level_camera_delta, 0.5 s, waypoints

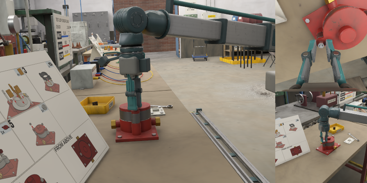R -19 201 837, 0 100 0, 38 0 92, 21. Base. Camera 302, -1 20 98, 100 5 0

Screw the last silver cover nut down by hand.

R500500500500464500485 B500500500
